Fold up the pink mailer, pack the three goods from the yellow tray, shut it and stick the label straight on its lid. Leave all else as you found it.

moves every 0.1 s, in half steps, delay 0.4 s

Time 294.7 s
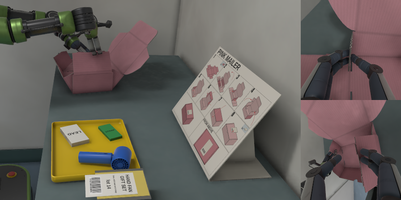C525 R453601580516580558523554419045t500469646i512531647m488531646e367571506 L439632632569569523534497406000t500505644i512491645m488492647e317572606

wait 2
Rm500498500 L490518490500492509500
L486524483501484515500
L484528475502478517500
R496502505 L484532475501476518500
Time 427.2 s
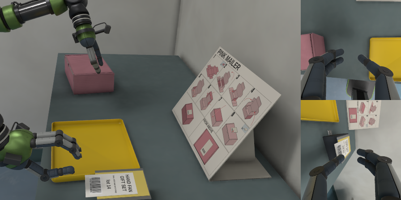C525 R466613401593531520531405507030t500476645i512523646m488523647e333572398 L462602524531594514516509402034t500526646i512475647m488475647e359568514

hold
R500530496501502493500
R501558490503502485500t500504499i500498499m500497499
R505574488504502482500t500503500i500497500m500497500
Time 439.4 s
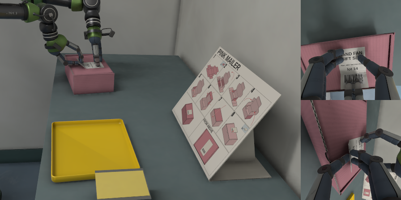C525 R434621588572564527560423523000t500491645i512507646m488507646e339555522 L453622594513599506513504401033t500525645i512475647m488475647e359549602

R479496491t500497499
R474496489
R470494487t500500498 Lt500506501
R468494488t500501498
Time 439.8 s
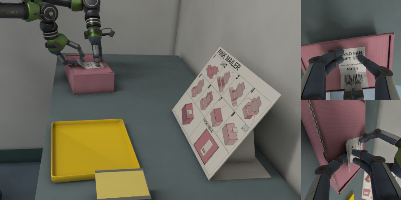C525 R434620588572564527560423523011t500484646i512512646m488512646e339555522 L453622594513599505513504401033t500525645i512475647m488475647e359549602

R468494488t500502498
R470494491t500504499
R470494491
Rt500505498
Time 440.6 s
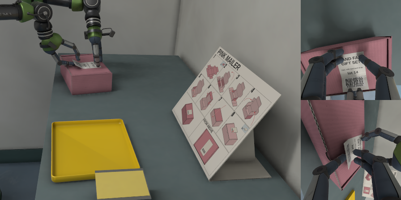C525 R429620585572564527560423523015t500482646i512514647m488514646e333560518 L453622594513599505513503401035t500527645i512475647m488475646e358549602

hold
hold
R502502499 Lt500502500
R502502499
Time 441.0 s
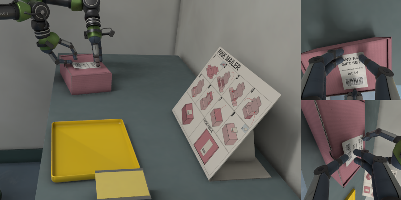C525 R427619585572564527560423523011t500486644i512514647m488514646e332560518 L453622594513599505513504401035t500528646i512475647m488475647e359549602

Lt500501500
R501500497
hold
hold
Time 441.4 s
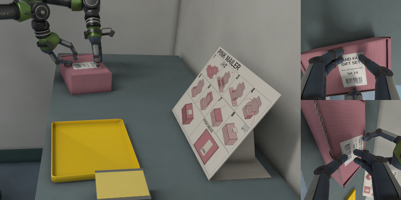C525 R427619585572564527560423523013t500484646i512514647m488514646e333560518 L453622594513599505513503401035t500527646i512475647m488475647e359549602

Lt500500501
R482498480501498497500
R452492449504494491500
R427488417507492487500 L496502500
R420484395508492485500 L496486500
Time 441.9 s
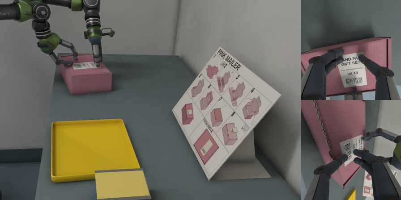C525 R427620585572564527560423523013t500484646i512514647m488514646e333560518 L453622594513599505513503401035t500527645i512475647m488475647e359549602

R442480381508494485500 L476480493504496500500
R474478373506496485500 L438484479503490501500t500499500
R504476368506498485500 L420496475502488499500t500499499
R517478368505500488500 L438508482
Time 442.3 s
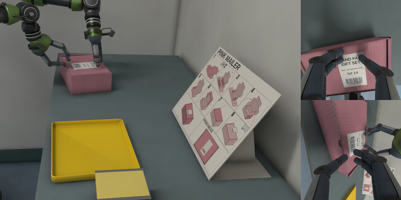C525 R419618576574560530556420523013t500484646i512514647m488514646e324565510 L453622594513599505513503401035t500527646i512475647m488475647e359549602

R524478369503500489500 L469514489
R529480368503500489500 L490518494
R525484391 L495518496
R514490433502502495500 L494510497
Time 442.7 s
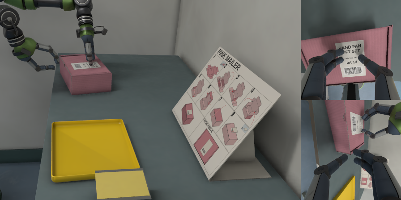C525 R415615554578553535548415521013t500484646i512514647m488514646e308571494 L444620591513599507518505402034t500526646i512475647m488475647e349557601

L493498499
L493484499501500502500
L481476494t500502501
L458482482
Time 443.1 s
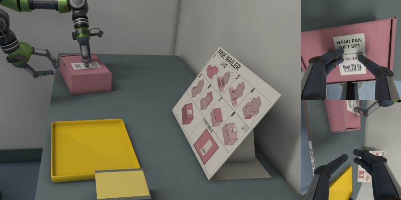C525 R420611532580548536544412519013t500484646i512514647m488514646e301572489 L442622590513599507519505402033t500525645i512475647m488475647e345559600

L447496479
L458508482t500499500
L479514491t500499500
L491518496
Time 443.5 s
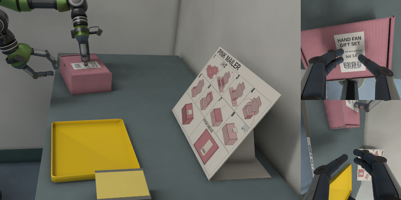C525 R420611531581547535543412519013t500484646i512514647m488514646e300572488 L439620589512599507519505402034t500527646i512475647m488475647e342561599

L495516498
L495510498
L493506499t500501500
L493506499
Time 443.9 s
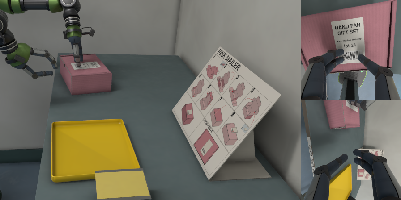C525 R420611531581547535543412519013t500484646i512514647m488514646e300572488 L433621587512599508519505402034t500526646i512475647m488475647e337563599

hold
hold
Lt500502501
hold
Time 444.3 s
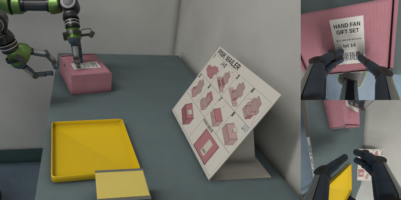C525 R420611531581547535543412519013t500484646i512514647m488514646e300572489 L433622586513599507519505402033t500525645i512475647m488475647e336564599

R497498499
R496498500
Lt500503501
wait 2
R496494497t500496500i500504500m500505500 L496508500
R494490497t500488500i500513500m500513500 L496504500t500503501
R492486498t500480500i500521500m500521501 L495482498502500499500
R492486498t500481500i500520500m500520501 L491456500503500496500t500505501i500499500m500499500
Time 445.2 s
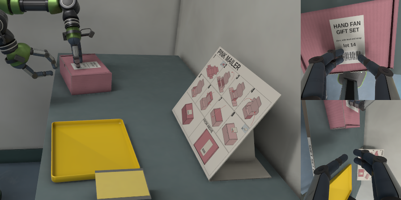C525 R420611531581547535543412519013t500484646i512514647m488514646e300572488 L433622586513599507519505402033t500525645i512475647m488475647e336564599

R492486498 L486434508503500494500t500502500
R489486497 L473430521505500493500t500502500i500497500m500497500
R488486495 L454440545504500491500
R488488495t500499500 L437454568506500490500t500502500i500496500m500496500
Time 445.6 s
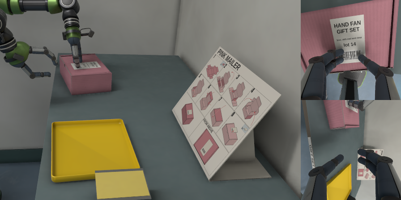C525 R419609531581547535543412519047t500467646i512532647m488531647e299572488 L433620586513599508519505402036t500528646i512475647m488475647e335564598

R491488496 L427462583505500488500t500503500i500496500m500496500
R492486498 L424466587505500488500
R492486498 L422466588505500488500t500504500i500496500m500496500
R491486496 L422466588508500489500
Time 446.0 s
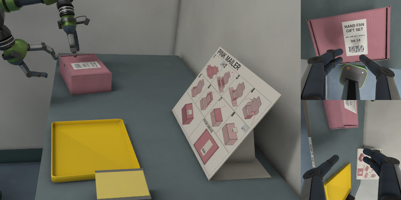C525 R418607530581547535543412519059t500462646i512538647m488538647e298572488 L428610591518598510519506402040t500530646i512472647m488472647e330566599

R491488496 L422466588508500489500t500505500i500495500m500495500
R493488495 L427468583506500490500
R494492497 L449478557
L474488528503500496500
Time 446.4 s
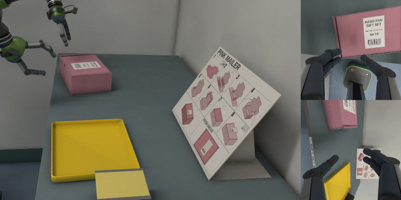C525 R416605530581547535543412519059t500461646i512538647m488538647e297572487 L413603609526596513520508402049t500534646i512468647m488468647e313570601

L492496507
hold
hold
hold
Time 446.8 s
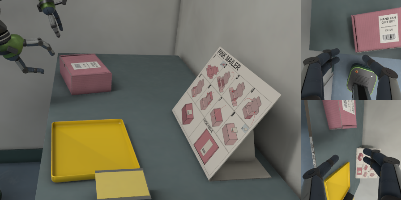C525 R415603529581547535543412519059t500461646i512538647m488538647e296572487 L404599620531594515520509402055t500537646i512464647m488464647e306571601

hold
hold
hold
hold
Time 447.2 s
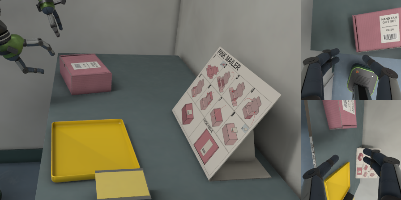C525 R415604529581547535543412519059t500461646i512538647m488538647e296572487 L404599620531594515520509402056t500537646i512464647m488464647e305572601

hold
hold
hold
hold
